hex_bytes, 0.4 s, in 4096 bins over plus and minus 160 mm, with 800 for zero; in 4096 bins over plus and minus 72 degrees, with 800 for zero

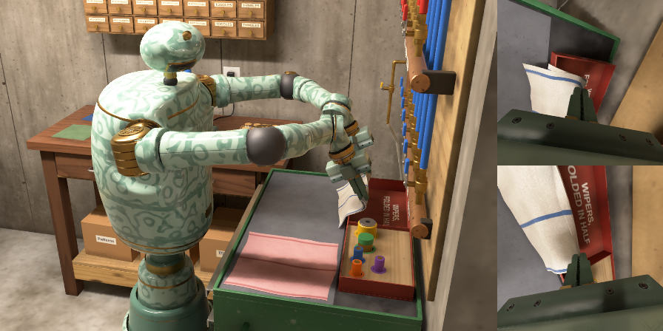R 307 678 1289, 46 88 -12, 86 -47 -21, 2. L 349 677 1460, 45 88 -11, 86 -47 -21, 2. Base. Camera 771, 0 41 91, 100 1 0

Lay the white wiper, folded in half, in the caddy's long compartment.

80B8FFAB5800800800FB3809903AB0800800800FBD800800800
